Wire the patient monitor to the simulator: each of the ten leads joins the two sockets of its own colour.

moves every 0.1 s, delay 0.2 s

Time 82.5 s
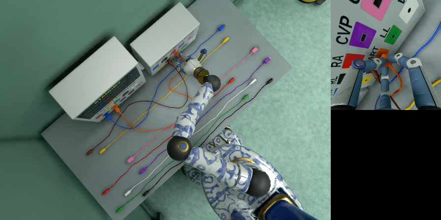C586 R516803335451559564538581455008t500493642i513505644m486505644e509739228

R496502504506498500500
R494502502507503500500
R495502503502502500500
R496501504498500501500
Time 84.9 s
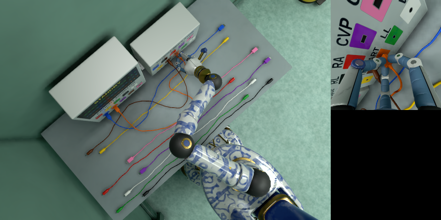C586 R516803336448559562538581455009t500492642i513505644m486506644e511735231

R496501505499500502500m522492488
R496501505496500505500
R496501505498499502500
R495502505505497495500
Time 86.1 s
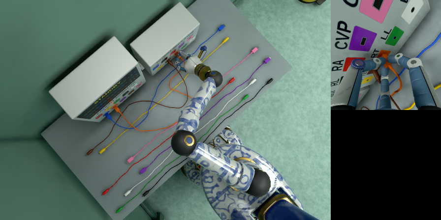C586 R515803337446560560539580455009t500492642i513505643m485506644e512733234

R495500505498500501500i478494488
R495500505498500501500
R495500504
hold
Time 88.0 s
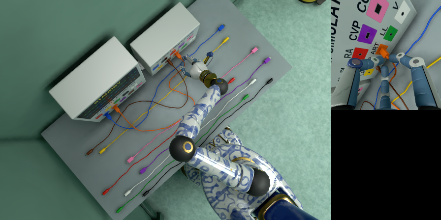C586 R522798330449558563537581455017t500487642i516507643m482507644e511727227

R521476506499519500500t500501500i499500500m502499499
R520491508500520500500t500506498i492496497m508495497
R520498509500520500500t500495502i504502502m496502503
R520500510500520499500
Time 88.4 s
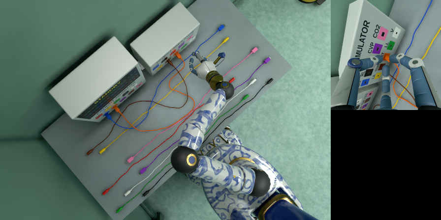C586 R533781329465559573525581447016t500484645i514508644m486508644e512717219

R520501510500520499500e496504494
R519502509500520500500
R519502509500520500500
R520502510500520500500
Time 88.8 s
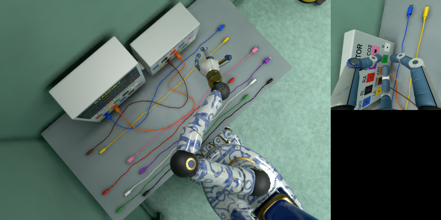C586 R542781333487559580509581442024t500480647i517510646m483510647e511717216

R518504512500520500500
R515505514500521500500
R513508516500521499500
R511508518500520499500
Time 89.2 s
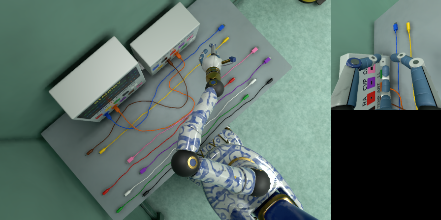C586 R550782337510559580492581442025t500480647i518510646m482510647e513714218

R509505520501519500500e554465543
R509502520501519500500e538488538
R508507518500520500500e520508534
R509511518499520500500e511519531
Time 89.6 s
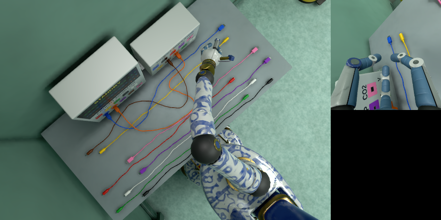C586 R556785345532558575477581447025t500480647i518510646m482510647e530700232

R511520518499519501500
R512529517500516501500
R511534513500511500500
R509533508500506500500
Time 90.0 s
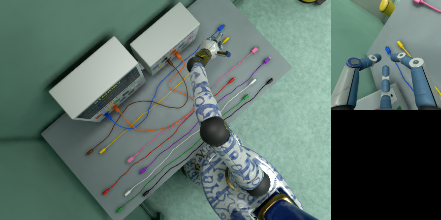C586 R560790352552559562462581455025t500480647i518510646m482510647e536707246

R507527505500503500500
R505519503500502500500
R503510502
hold
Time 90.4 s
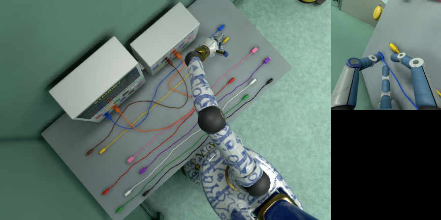C586 R564803356559559555457581460025t500480647i518510646m482510647e536720255

hold
hold
R505502500
R511504501
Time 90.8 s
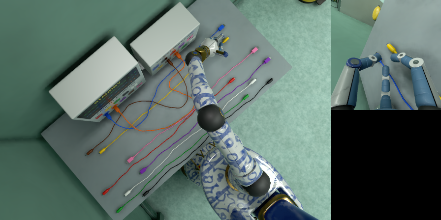C586 R565806356560559554457581460025t500480647i518510646m482510647e536722256

R517507503
R519509504501500500500
R516511504
R511511503
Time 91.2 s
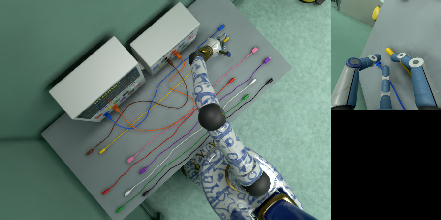C586 R570808357560559554457581460025t500480647i518510646m482510647e537722257

R506509502
R503508502t500503500i498499501m503498500
R501506501t500505500i493496501m505497500
R500506500t500505500i496498500m505497500
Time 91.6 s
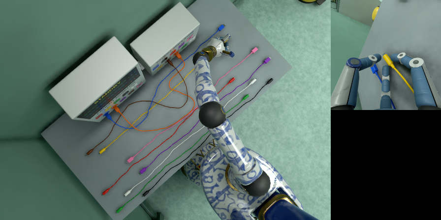C586 R574812358560558555457581461025t500480647i518510646m482510647e538726259

R500506500t500505500i494498500m506497500
R500505500i497500500m503500500
R500504500t500503498i494500498m505500497
R500504500t500505496i490499495m509499495
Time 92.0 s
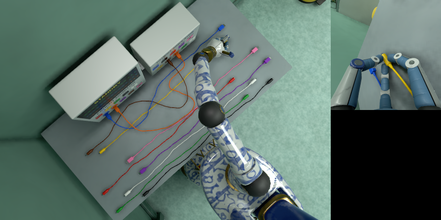C586 R574814358560558555457581461012t500486647i513504646m487504647e538727260

Rt500506496i488498494m512498494
hold
R500499500
R501495500
R501491500t500503499
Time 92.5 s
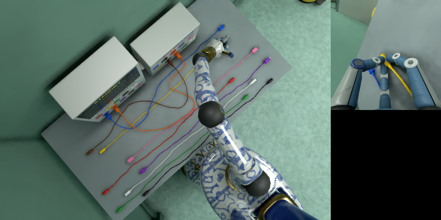C586 R574815358560558555457581461008t500489644i512501645m487502645e538728260

R500488500m511497495
R500488500
R500488500
Rm512497494
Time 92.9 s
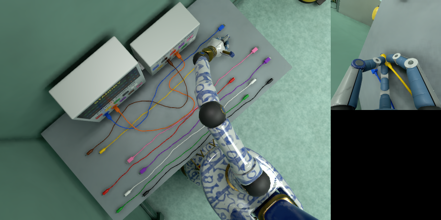C586 R574812358560558555457581461007t500491644i512502645m487503646e538725259

R500497500t500501499
hold
hold
R500494500i488498495
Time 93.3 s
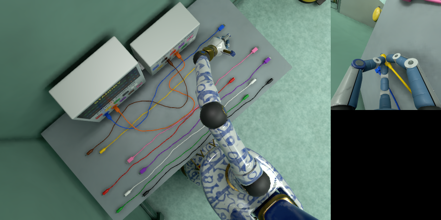C586 R574809358560559555457581461007t500490644i512502645m487503646e539723259

R500487500500499500500
R499477500500497500500t500501500m512498494
R497471498500495500500i488498494
R488470491500491500500
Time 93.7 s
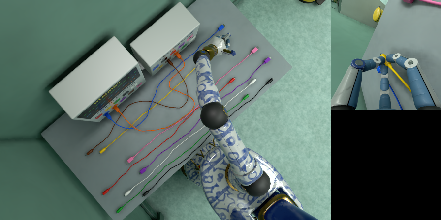C586 R574807358560558555457581461007t500490644i512502645m488503645e539721258

R479475483500486499500e486472471
R471485476500483499500e477479465
R468495473500482500500
R468501472500482500500
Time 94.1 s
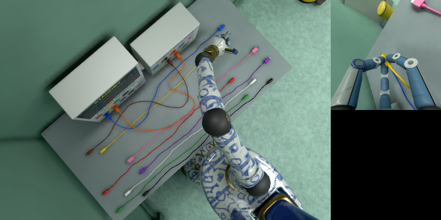C586 R569795355552558563462581455007t500490644i512502645m488503645e537710250

R469503472500482499500i488499494
R468503471499482499500
R468501471499482500500
R468498473500482500500
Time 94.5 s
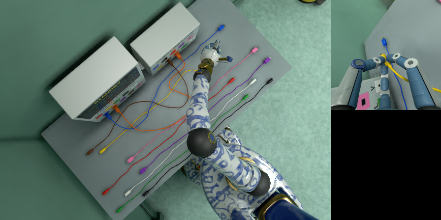C586 R557794346536558573474581448007t500490644i512502645m488503645e522710232

R468498475501481500500
R471500478501481500500
R472500479501481500500
R474500480500481500500e493522480
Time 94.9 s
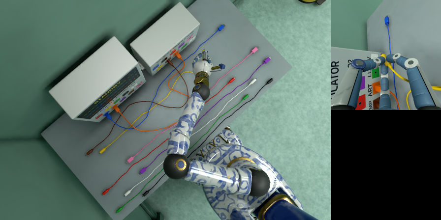C586 R542794333513558580490581442007t500490644i512502645m488503645e505731211

R475501481500481500500
R476501482500481500500
R476501482500481500500i487499494
R476501482500481501500e498508493
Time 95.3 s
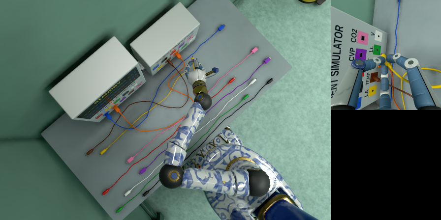C586 R530794324491558581506582443007t500490644i512502645m488503645e501740202

R475501482500481501500e499508496
R476501482500481500500e499506497
R476501482500481500500e499504498
R475503483500481500500t500500501m513498494e500504502
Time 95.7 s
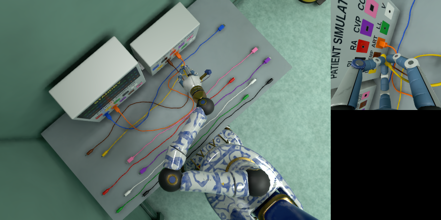C586 R519794317469557576521582447007t500490644i512503645m488503645e500744198

R474506486500482501500e500506505
R476513496499487501500e500510509
R479520506499492500500t500500499e500513511
R485520510e499513511
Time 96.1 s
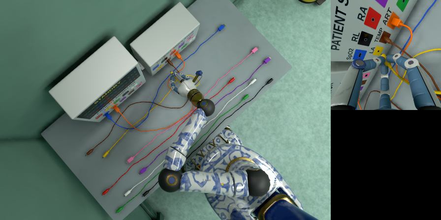C586 R508795309450557565535582455007t500490645i512503645m488504645e500746198

R491514508500499501500
R496507504
hold
hold
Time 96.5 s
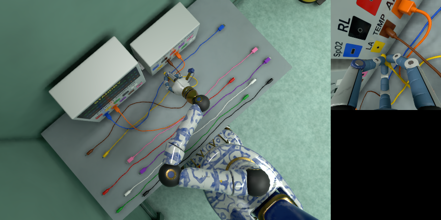C586 R501802312445557561538582457008t500490644i512503645m488504645e500751201

hold
R499499502501501500500t500503499i484497492m516496491
R497499503501502499500i484496491m517495491
R496499504501502499500i483496491
R496499505500502500500
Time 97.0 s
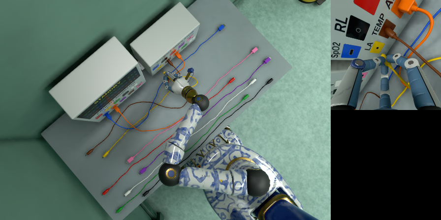C586 R500803313445557562537582457007t500490644i512503645m488503645e500751202

R496499505
R496500505
R497500504
R497500504
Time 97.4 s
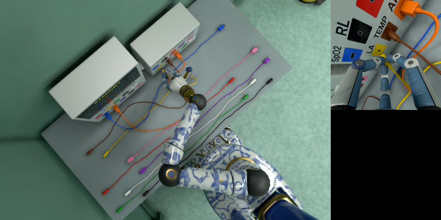C586 R498803315447557563537582456007t500491644i512502645m488503645e500751201

R496499504i483497491
R496499504m517496490
R497499504e500502502
R497499503m517496491e500505501
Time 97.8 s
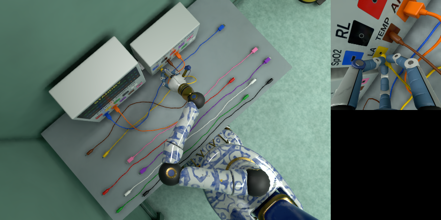C586 R497803317447557563537582456007t500491644i512502645m488503645e500750203

R497499503e500504500
R496500504t500501500e499502501
Re500498501
hold
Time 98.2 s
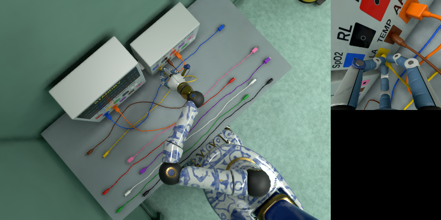C586 R496802318448557563537582456006t500491644i512503645m488503645e500751203

hold
hold
hold
hold
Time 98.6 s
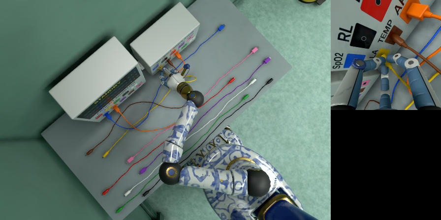C586 R496802318448557563537582456006t500491644i512503645m488504645e501751203

R498500503498500504500
R499500503494500507500
R499500503492500509500
R499500503493500508500
R498500502499500503500
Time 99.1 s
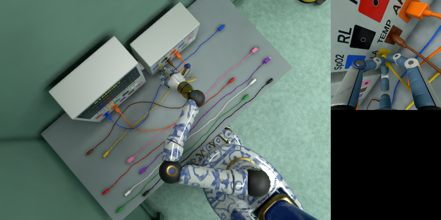C586 R496802318445557561533582453006t500491644i512503645m488504645e501749206

R497501501504499496500
R496500501507500492500i483497491
R496500501508500491500
R497501501509500491500
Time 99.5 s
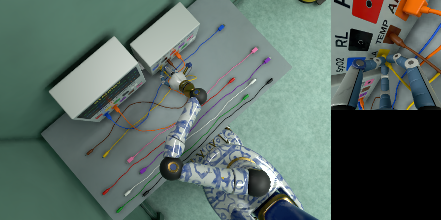C586 R496802318443556559530582451006t500491644i512503645m488504645e501747208

R497501501508500491500
R496501501508500491500
R496501501507500492500
R497500501502500498500
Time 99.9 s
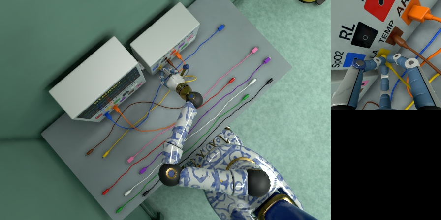C586 R496802318450557566541582460006t500491644i512503645m488504645e500750201

R499500502496500505500
R500500504493500509500
R499500504493500509500
hold
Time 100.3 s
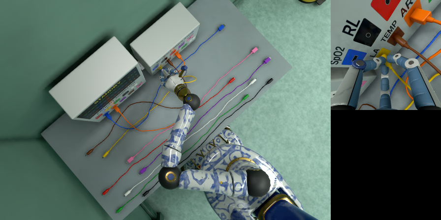C586 R496802318452557567543582462006t500491644i512503645m488504645e500751200

R498500502
hold
hold
R500500500
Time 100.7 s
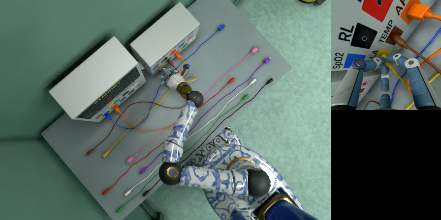C586 R496802318448557564537582457006t500491644i512503645m488504645e501747204

Ri482497491
Rm517495490
R499500501
R500500500
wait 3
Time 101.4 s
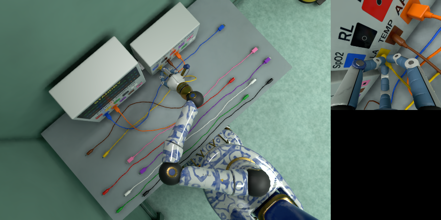C586 R496802318448557564537582457006t500491644i512503645m488504645e501747204

Ri483498492m517496491
R499500501t500499500i484499492m516497492
R498500502i490498495m511498495
Rt500500501i497500499m503499499
Rt500500501i501500500m499500500
Rt500499500i501500500m499500500
Rt500498500i501501500m499501500
Rt500497500i501501500m498501500
